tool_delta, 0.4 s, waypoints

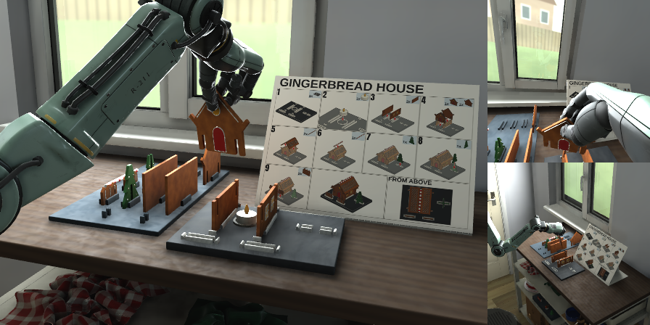R -44 114 844, -20 84 51, 69 -25 68, 1, tips 19 45 149, 31 64 150, 8 66 149, -14 51 68. Base. Camera 351, 1 26 97, 100 -2 0

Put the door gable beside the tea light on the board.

R408465481537509465499t502515495i498492498m499495497r500500500 B500500500
